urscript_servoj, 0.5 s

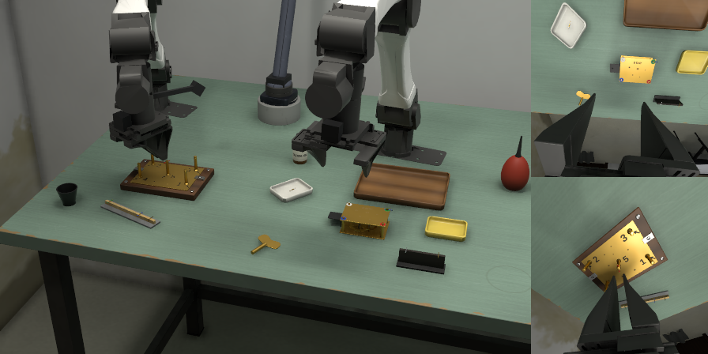R joints 30 33 74 73 90 47, 377 -84 68, 0 -1 -100, 30 95 -1, 13. L joints 0 24 73 82 88 -1, 398 297 133, 2 -3 -100, 2 100 -3, 75. Camera 1463 644 742, -79 -37 -49, -41 91 -1
servoj([0.5168, 0.5697, 1.2998, 1.2782, 1.5766, 0.8262]) # right
rq_move(212) # right
servoj([-0.0056, 0.4134, 1.2706, 1.4348, 1.5358, -0.0210]) # left
rq_move(0) # left

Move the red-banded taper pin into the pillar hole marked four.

servoj([0.5168, 0.5747, 1.3178, 1.2527, 1.5766, 0.8262]) # right
